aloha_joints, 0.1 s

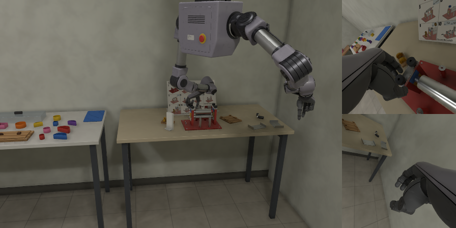R joints -45 62 126 27 -33 25, 321 -385 312, 0 0 -100, 94 34 0, 36, tips 15 21 125, 23 72 126, 5 72 125, -11 40 66, -27 38 59. L joints -9 5 87 -26 -97 122, 276 409 163, 0 0 -100, 52 -86 0, 35, tips 15 -22 124, 23 -72 126, 5 -72 126, -11 -40 66, -27 -38 59. Torso joints 762. Base. Camera -1059 -1083 822, 57 75 -34, 80 -60 0
[-0.161, 0.092, 1.516, -0.455, -1.701, 2.135, 0.37, 0.015, -0.022, 0.124, 0.023, -0.072, 0.126, 0.005, -0.072, 0.126, -0.011, -0.040, 0.066, -0.027, -0.038, 0.059, -0.784, 1.080, 2.196, 0.465, -0.569, 0.430, 0.37, 0.015, 0.021, 0.125, 0.023, 0.072, 0.126, 0.005, 0.072, 0.125, -0.011, 0.040, 0.066, -0.027, 0.038, 0.059, 0.762, 0.000, 0.000, 0.000]

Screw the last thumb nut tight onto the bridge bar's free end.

[-0.159, 0.093, 1.517, -0.449, -1.709, 2.136, 0.37, 0.015, -0.022, 0.124, 0.022, -0.072, 0.126, 0.005, -0.073, 0.125, -0.012, -0.040, 0.065, -0.027, -0.038, 0.059, -0.785, 1.082, 2.196, 0.466, -0.568, 0.431, 0.37, 0.015, 0.021, 0.125, 0.023, 0.072, 0.126, 0.005, 0.072, 0.125, -0.012, 0.040, 0.066, -0.027, 0.038, 0.059, 0.762, 0.000, 0.000, 0.000]
